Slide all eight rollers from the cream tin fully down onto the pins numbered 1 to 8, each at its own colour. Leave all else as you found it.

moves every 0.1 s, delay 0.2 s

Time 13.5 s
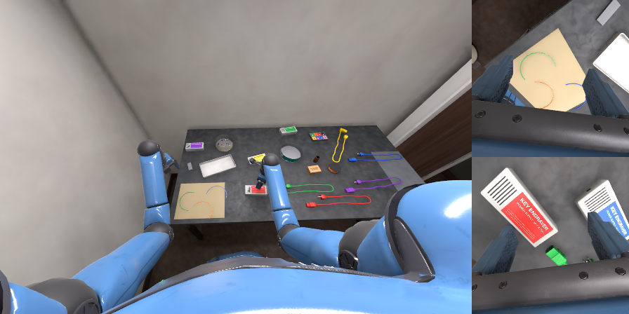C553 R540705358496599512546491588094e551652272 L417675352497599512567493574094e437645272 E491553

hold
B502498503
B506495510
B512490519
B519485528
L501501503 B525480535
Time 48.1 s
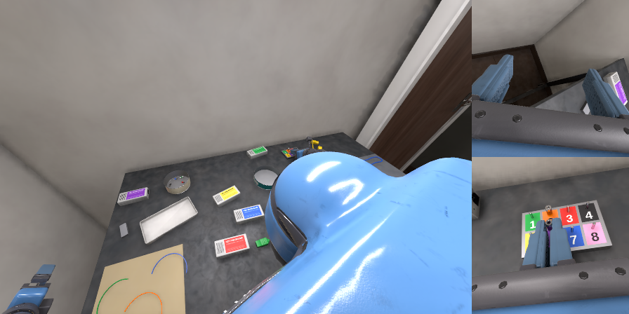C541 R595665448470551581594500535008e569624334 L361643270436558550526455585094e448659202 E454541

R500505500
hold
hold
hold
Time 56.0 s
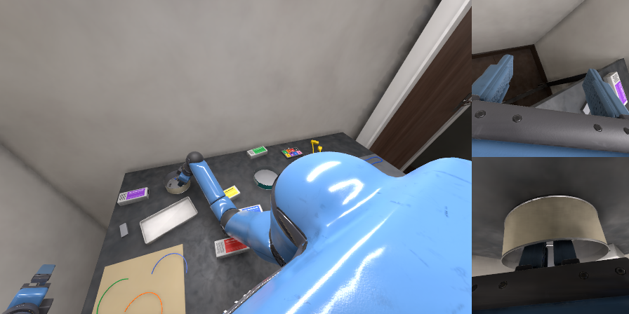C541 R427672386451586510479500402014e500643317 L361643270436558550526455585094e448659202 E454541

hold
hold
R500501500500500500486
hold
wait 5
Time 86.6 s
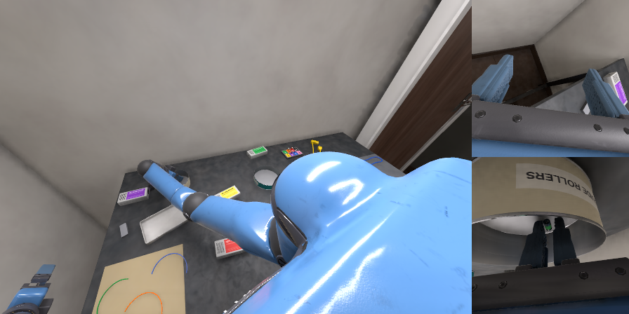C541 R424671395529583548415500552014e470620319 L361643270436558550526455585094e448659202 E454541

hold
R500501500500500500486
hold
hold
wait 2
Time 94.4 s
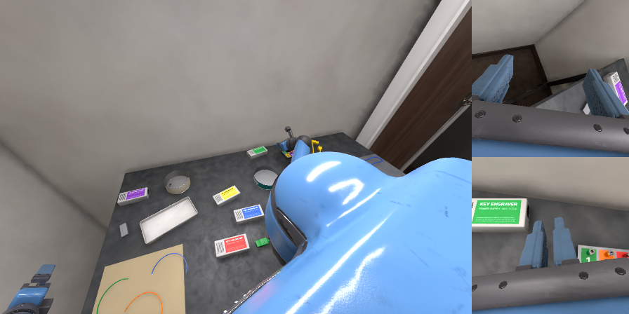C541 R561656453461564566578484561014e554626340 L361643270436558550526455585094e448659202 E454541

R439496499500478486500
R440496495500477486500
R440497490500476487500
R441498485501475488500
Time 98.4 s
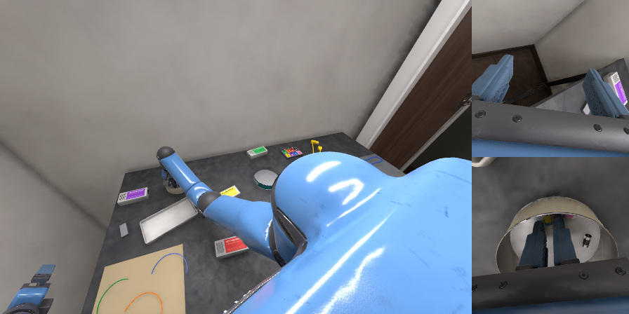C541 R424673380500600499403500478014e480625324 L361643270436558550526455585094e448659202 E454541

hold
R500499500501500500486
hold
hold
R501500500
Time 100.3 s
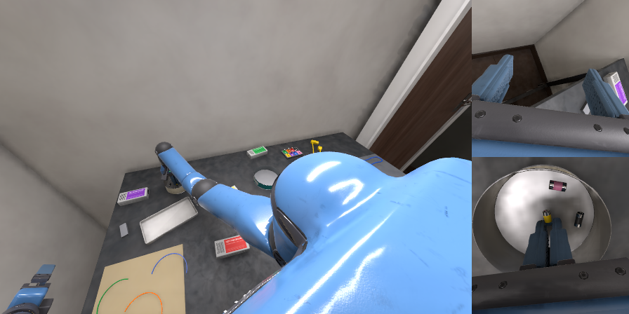C541 R421673388500600500403500478008e476615330 L361643270436558550526455585094e448659202 E454541

hold
hold
R500499500500500500510
R500499500500500500506
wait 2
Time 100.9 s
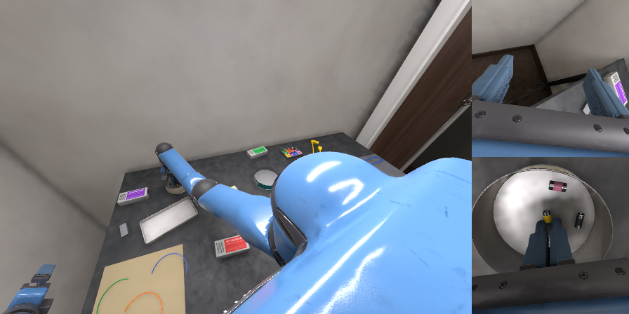C541 R421673388500600500403500478016e476615330 L361643270436558550526455585094e448659202 E454541

R500500499503500501500
R500499498509500502500
R501498497517500504500
R501497495523500505500
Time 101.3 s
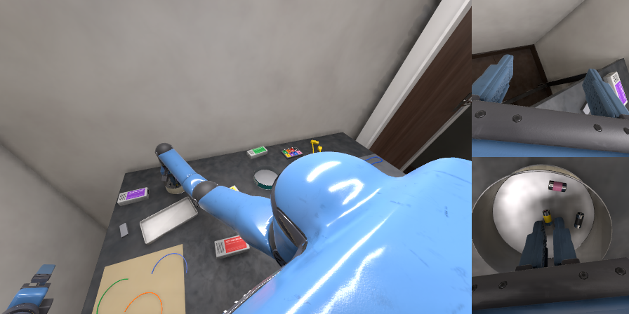C541 R421673388498600506403500478014e478620327 L361643270436558550526455585094e448659202 E454541

R502496494526500506500
R502496494527500506500
R502498495523500505500
R501499497514500503500
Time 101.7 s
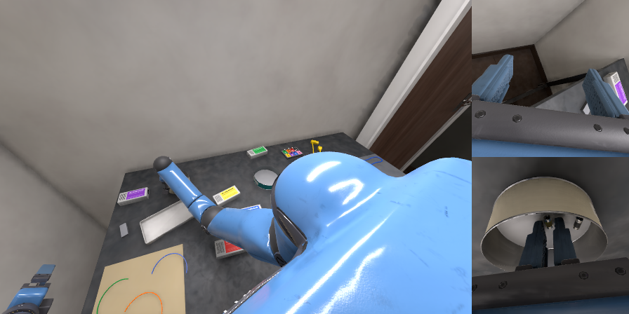C541 R421671385490590542403500477014e486639311 L361643270436558550526455585094e448659202 E454541

R500500499507500501500
R500502500
hold
R500501500
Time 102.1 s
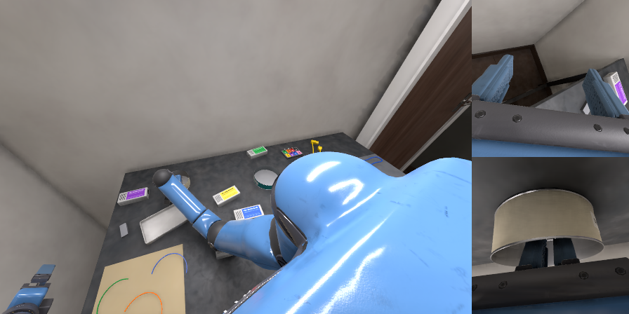C541 R421671384488583554403500477014e490643305 L361643270436558550526455585094e448659202 E454541

hold
hold
R500500500500500500486
hold
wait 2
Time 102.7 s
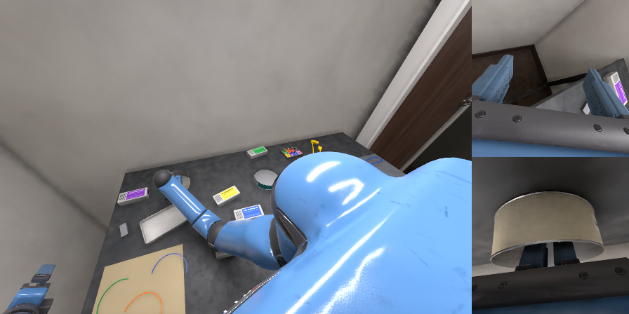C541 R421671384488583555403500477013e490643305 L361643270436558550526455585094e448659202 E454541

hold
hold
R501492500498500500500
R502482499494500499500
R508468499486502499500
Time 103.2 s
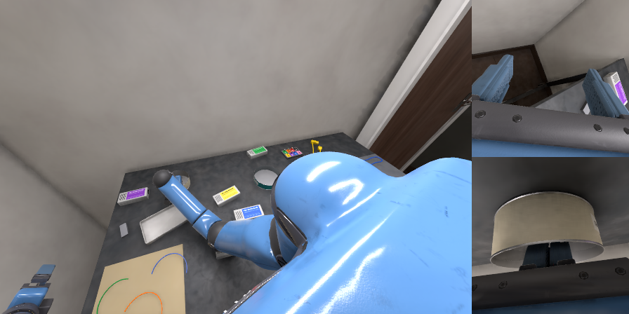C541 R421671384488583554403500477008e489643306 L361643270436558550526455585094e448659202 E454541

R516460500480506500500
R534469509483512504500
R551484518489519509500
R558494521492522512500
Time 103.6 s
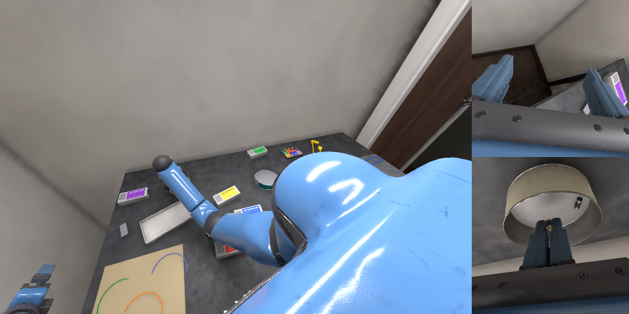C541 R427657385490593536401495484008e487637316 L361643270436558550526455585094e448659202 E454541

R559496522494523513500
R559496522495524513500
R558497521495524513500
R558498521495523513500
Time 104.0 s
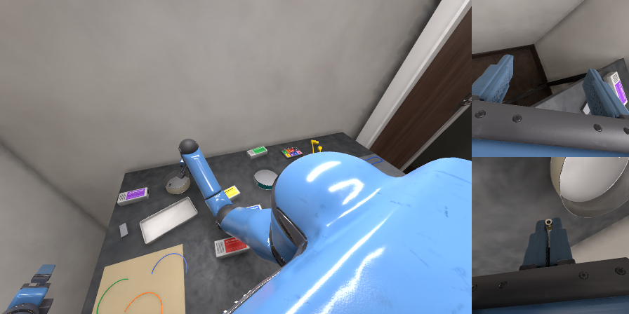C541 R452654394483594530405477519008e501641320 L361643270436558550526455585094e448659202 E454541

R558498521495524514500
R559498521495525514500
R559500521496525514500
R558500521496525515500
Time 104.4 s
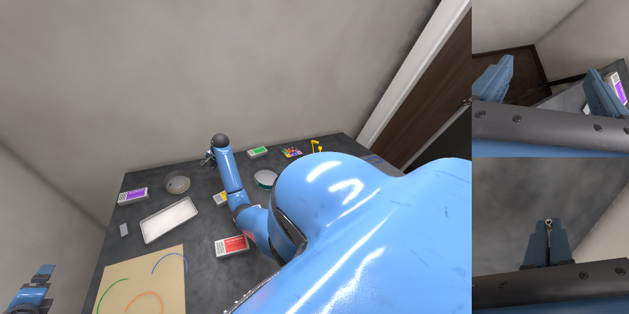C541 R478653403474592530425461554008e516644323 L361643270436558550526455585094e448659202 E454541

R559499520495526515500
R559500520495526515500
R559501521496526516500
R559501521497526517500
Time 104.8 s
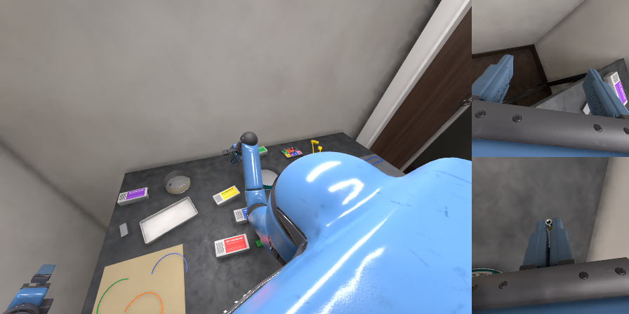C541 R504653413466587535462453580008e529644324 L361643270436558550526455585094e448659202 E454541

R559501520497527517500
R559502520497527518500
R558502521497527518500
R557502521497527518500
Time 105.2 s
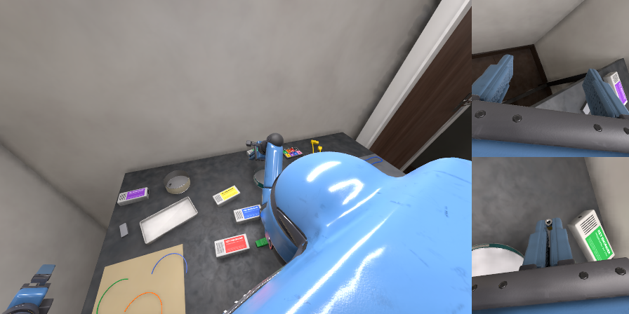C541 R531654422460580546510454588008e542643325 L361643270436558550526455585094e448659202 E454541

R556503521498526518500
R556504520499526518500
R555503521500526519500
R554503521500526520500
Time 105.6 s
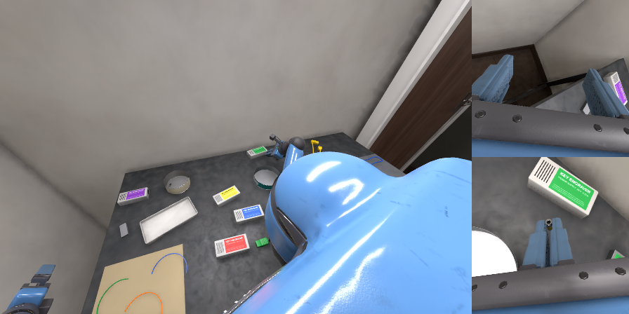C541 R556655431460570559556468577008e553639326 L361643270436558550526455585094e448659202 E454541

R552504521500526519500
R545507520500523516500
R535510517500518513500
R521511513500511508500
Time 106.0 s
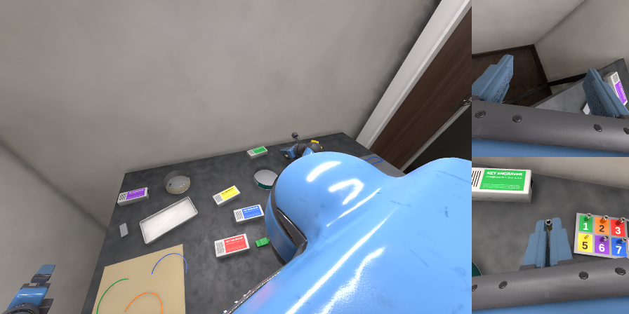C541 R580657440466559573587490548008e562634329 L361643270436558550526455585094e448659202 E454541

R509510508500505503500
R501507504500502500500
R499503501
R499502500
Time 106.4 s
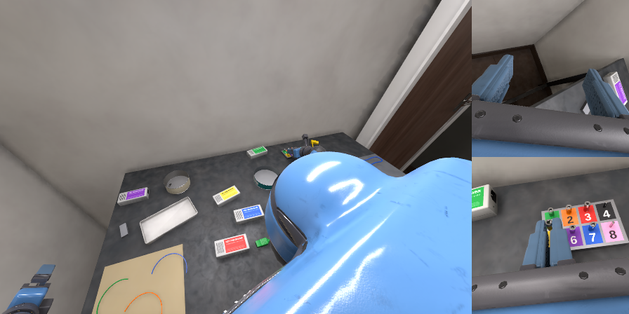C541 R588662445471556578594500535008e564631331 L361643270436558550526455585094e448659202 E454541

hold
hold
hold
hold
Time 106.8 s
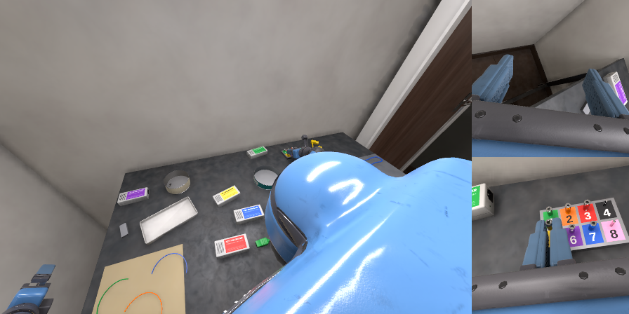C541 R588662445471556578594500535008e564631331 L361643270436558550526455585094e448659202 E454541

hold
R500501500
R500503500
R500503500
R500503500
R500504499
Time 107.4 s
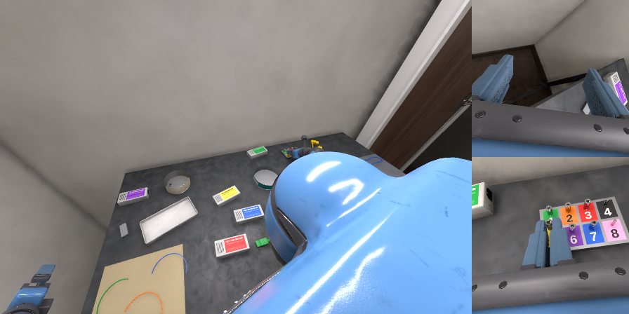C541 R588664445471556578594500535008e564631331 L361643270436558550526455585094e448659202 E454541

R500504499
R500504500
R500504500
R500504500
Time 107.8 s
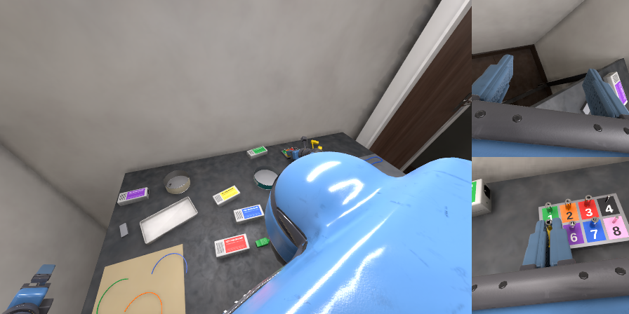C541 R588665445471556578594500535008e564631331 L361643270436558550526455585094e448659202 E454541

R500504500
hold
hold
hold
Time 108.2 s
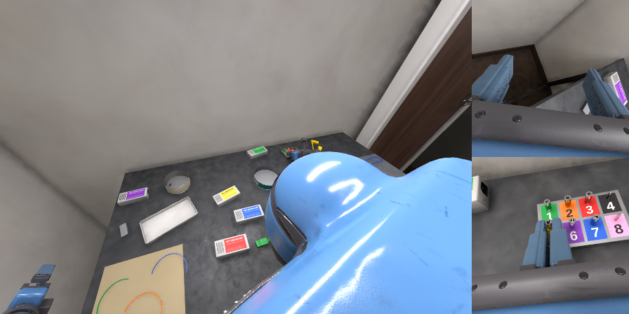C541 R588667445471556578594500535008e564631331 L361643270436558550526455585094e448659202 E454541

R500500500500500500510
R500500500500500500506
hold
hold
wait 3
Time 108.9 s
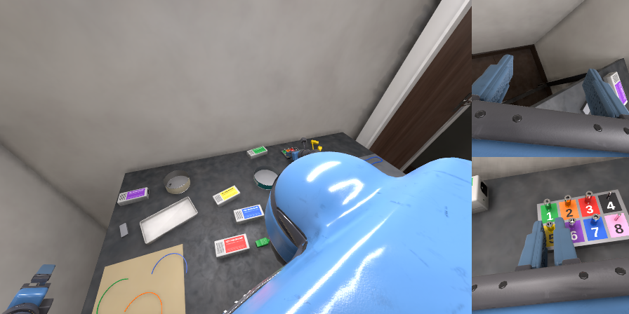C541 R588667445471556578594500535015e564631331 L361643270436558550526455585094e448659202 E454541

hold
R500495499
R499486498
R489479494498497500500
R473475488496493498500
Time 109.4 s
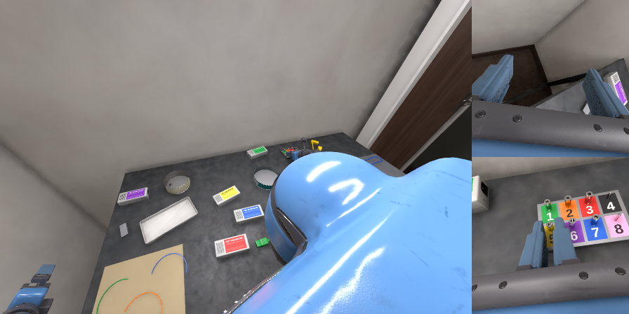C541 R588666445471556578594500535014e564631330 L361643270436558550526455585094e448659202 E454541

R457479482495490497500
R445488479493487496500
R439495478492485496500
R438497478492484496500
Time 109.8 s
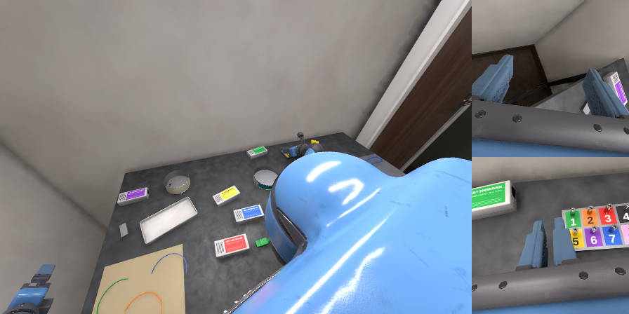C541 R574656439465562571589499545014e557637328 L361643270436558550526455585094e448659202 E454541

R438497478492485495500
R438498478492485495500
R438498478492485494500
R438499478493486494500
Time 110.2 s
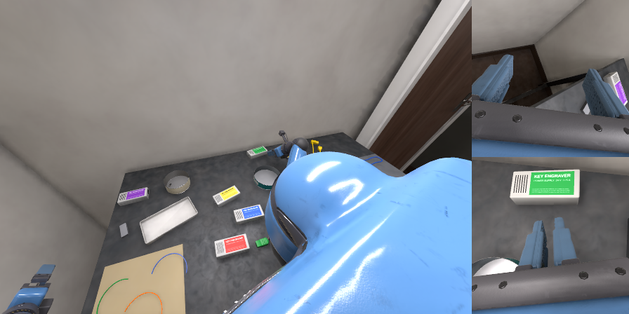C541 R547655429456572554577499564014e547640327 L361643270436558550526455585094e448659202 E454541

R437499478494486494500
R437499478493486493500
R438499478493487493500
R439499478494487493500
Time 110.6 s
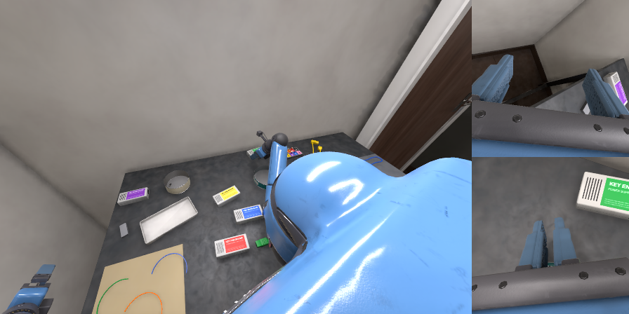C541 R520654420454581537562499579014e536642328 L361643270436558550526455585094e448659202 E454541

R439500478495487493500
R439500479496488492500
R438501479496489492500
R438501479496489492500
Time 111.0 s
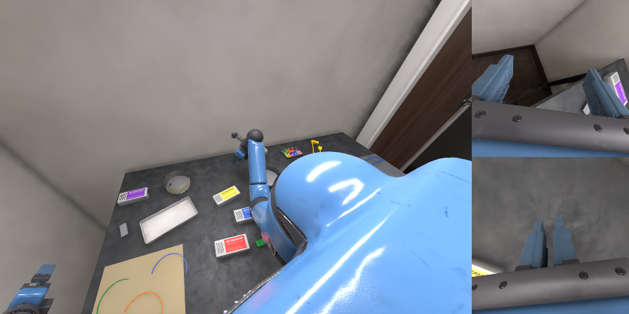C541 R492654410459589521545500589014e522641329 L361643270436558550526455585094e448659202 E454541

R439501479496488492500
R439501478496489492500
R439502479497490491500
R440502479499490491500
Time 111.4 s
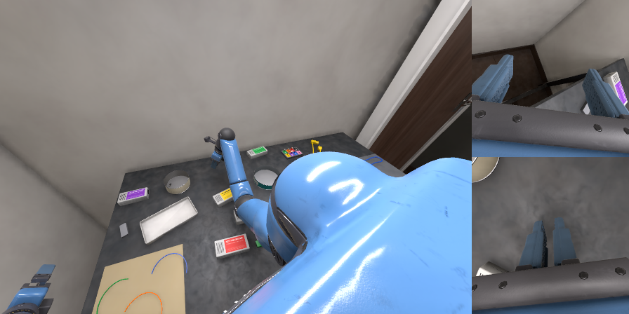C541 R465655401468594509529501596014e507636330 L361643270436558550526455585094e448659202 E454541

R440502479499490492500
R440503480499490492500
R445503482500491492500
R452502483500492493500
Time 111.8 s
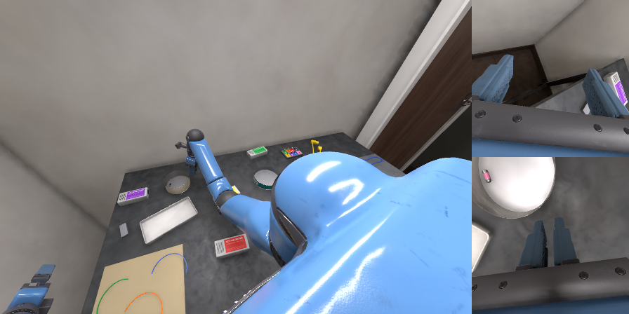C541 R438656392481598502515501599014e489627330 L361643270436558550526455585094e448659202 E454541

R464501487500494495500
R477500492500497498500
R489500497500499499500
R496500499500499500500
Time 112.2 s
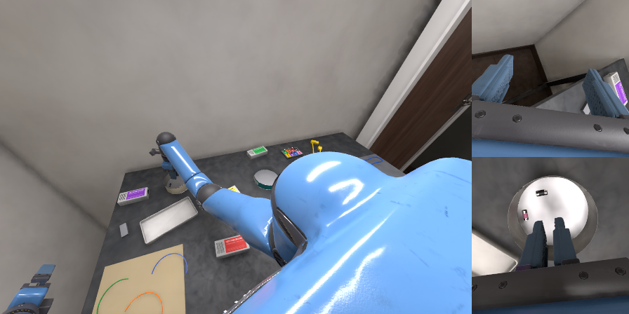C541 R419657385491600500504500600014e478618329 L361643270436558550526455585094e448659202 E454541

hold
hold
R499506500500500500510
R497513500
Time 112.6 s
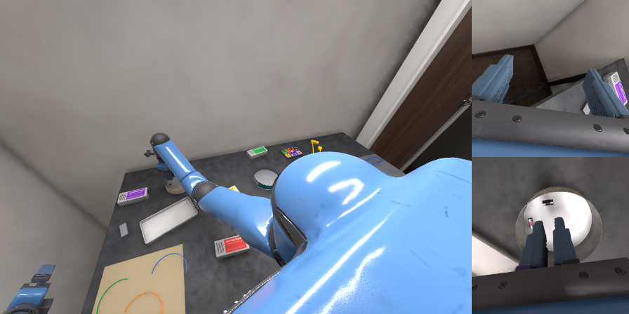C541 R417657385491600500503500600014e476617329 L361643270436558550526455585094e448659202 E454541

R494519499
R492522499
R494520499
R496516499
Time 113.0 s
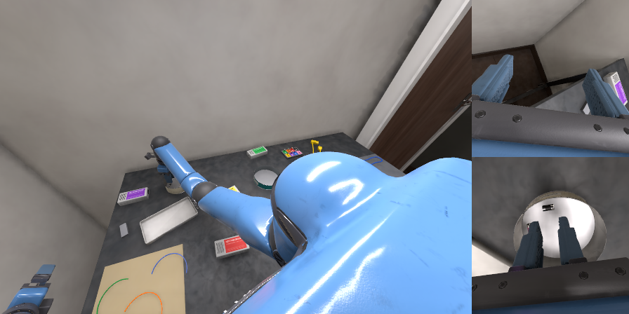C541 R415664384491600500503500600024e476617328 L361643270436558550526455585094e448659202 E454541

R498513499
R500509500
R501507500
R500504500
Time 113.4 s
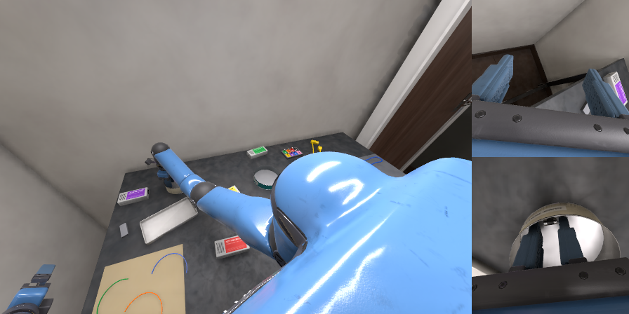C541 R413671384491600500503500600024e475617328 L361643270436558550526455585094e448659202 E454541

R500502500
hold
hold
hold
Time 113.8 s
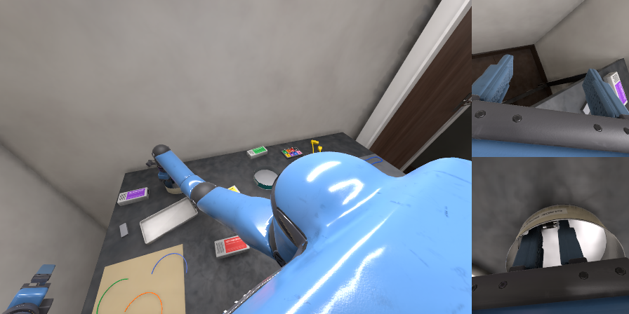C541 R413673384491600500503500600024e475617328 L361643270436558550526455585094e448659202 E454541

R500499500500500500476
hold
hold
hold
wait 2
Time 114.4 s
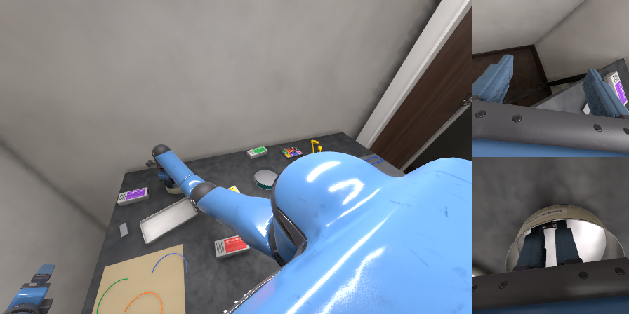C541 R413673384491600500503500600018e475617328 L361643270436558550526455585094e448659202 E454541

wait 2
R502497500
R504493501
R509492503
R513494504
R513500504
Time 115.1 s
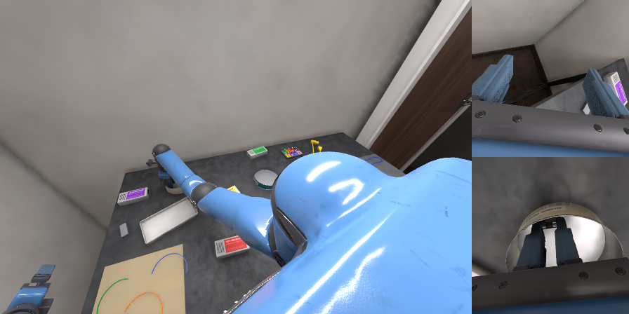C541 R415671385491600500503500600018e477618328 L361643270436558550526455585094e448659202 E454541

R510505503
R506506502
R502505501
R500503500
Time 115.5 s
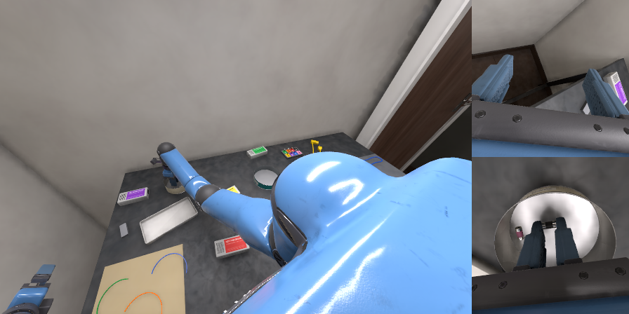C541 R419671386491600500503500600018e479621328 L361643270436558550526455585094e448659202 E454541

hold
hold
R500500500500500500510
R501500500500500500506
hold
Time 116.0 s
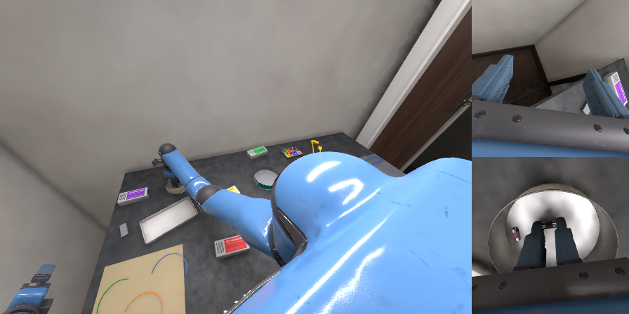C541 R420673386491600500503500600018e479621328 L361643270436558550526455585094e448659202 E454541

hold
R500498500
R500492500501497500500
R500486500502493499500
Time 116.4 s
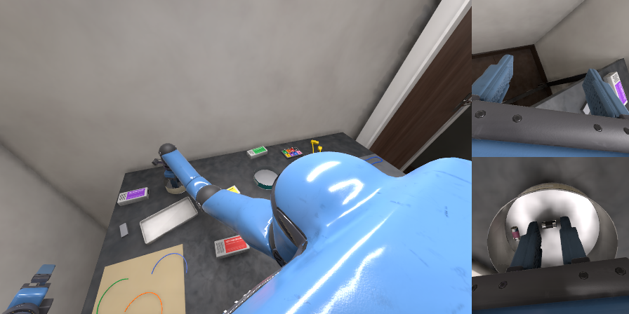C541 R420672386491600500503500600024e479621328 L361643270436558550526455585094e448659202 E454541

R501485499504486498500
R501486500506479498500
R501490500508474497500
R501492500508472496500
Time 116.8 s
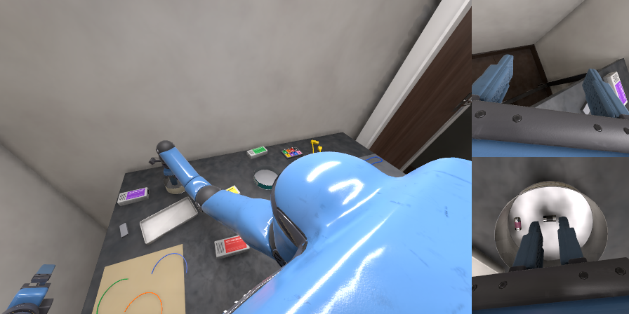C541 R420666387493600504482494598024e479622327 L361643270436558550526455585094e448659202 E454541

R500492499508472495500
R500492499508472494500
R500493499507471493500
R499493499507471493500
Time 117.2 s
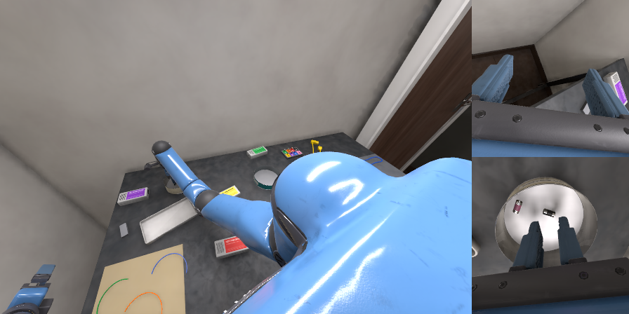C541 R420663386496599515442486580024e479624324 L361643270436558550526455585094e448659202 E454541

R499492499507472493500
R499492498507472492500
R499492498507473491500
R499492498506474491500
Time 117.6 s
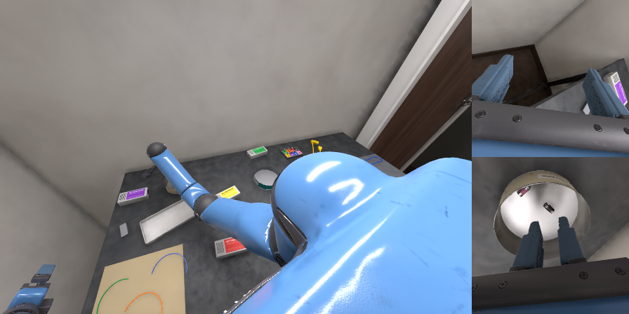C541 R420659386499597524412487545024e478626321 L361643270436558550526455585094e448659202 E454541

R499493498505476492500
R499495497505480493500
R499497498504487495500
R500498499502493496500
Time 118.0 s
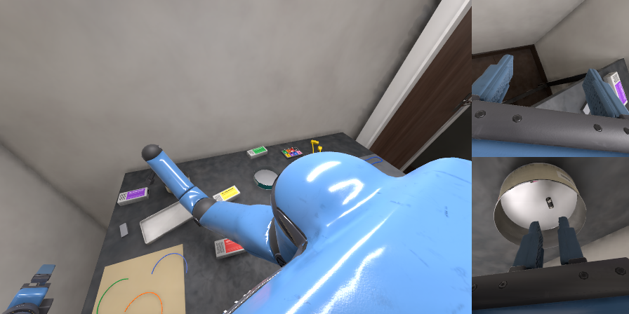C541 R419657385500595532401497510024e477628318 L361643270436558550526455585094e448659202 E454541

R500498500501496498500
hold
hold
R500507501503501500490
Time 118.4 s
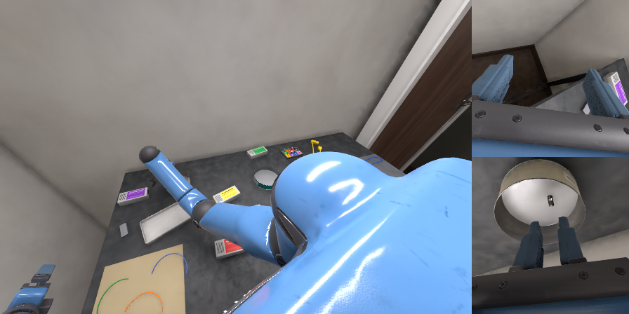C541 R419656385501594534400500502024e477628317 L361643270436558550526455585094e448659202 E454541

R499514502507501500500
R499519504512501500500
R498521506515501500500
R499520505513500500500
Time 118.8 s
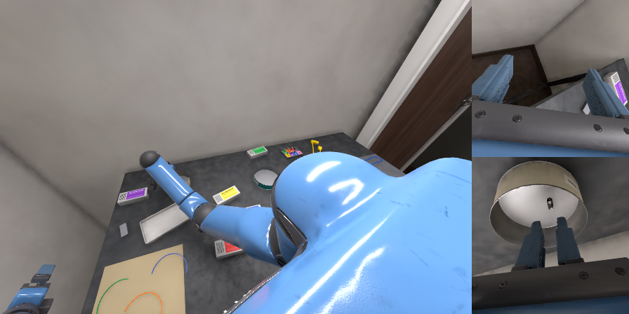C541 R419661386502590544400500504014e479632313 L361643270436558550526455585094e448659202 E454541

R499517502508500500500
R500513501504501500500
R500510500
R500507500
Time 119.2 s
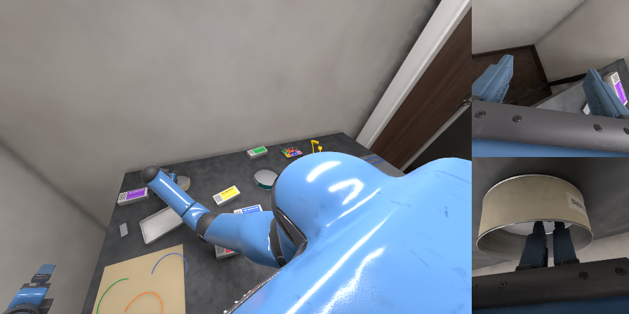C541 R418669387502583555400500505014e481636309 L361643270436558550526455585094e448659202 E454541

R500504500
hold
hold
R500500500500499500486
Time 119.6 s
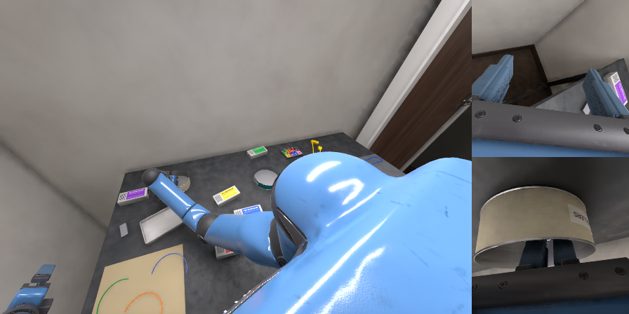C541 R418671387502583556400500505014e481636309 L361643270436558550526455585094e448659202 E454541

hold
hold
hold
hold
hold
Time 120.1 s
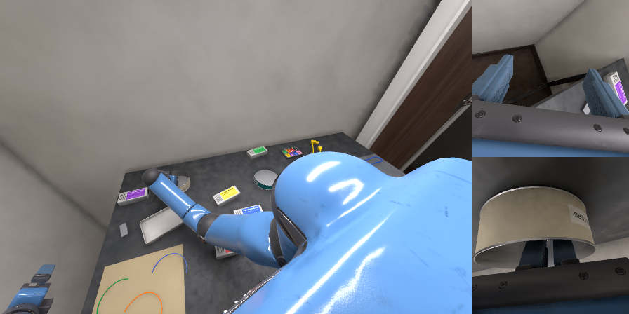C541 R418671387502583556400500504009e481637309 L361643270436558550526455585094e448659202 E454541

hold
hold
R501491499498500500500
R502481498494501500500
R509468498486503502500
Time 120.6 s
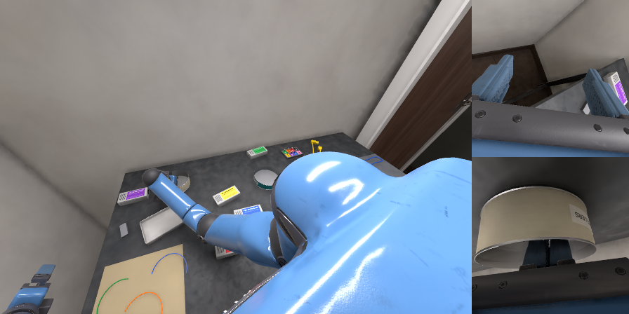C541 R418670387502584555400500504008e481636309 L361643270436558550526455585094e448659202 E454541

R520460500481507505500
R538469509486514510500
R554485519495521513500
R562495523499524513500
